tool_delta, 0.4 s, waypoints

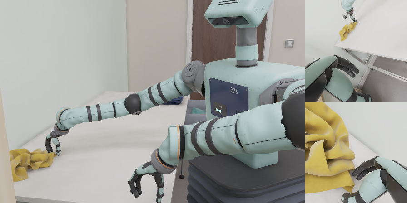R -442 537 1167, 0 100 0, -83 0 56, 41, tips 13 12 104, 18 66 106, 3 66 105. L -12 424 653, 0 100 0, 85 0 -53, 49, tips 12 -9 105, 18 -70 105, 3 -70 105. Base. Camera 1359, 0 25 97, 100 0 0

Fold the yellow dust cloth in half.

R501500511t500500500i500500500m500501500 L500500500500500500501t500500500i500499500m500499500 B500500500
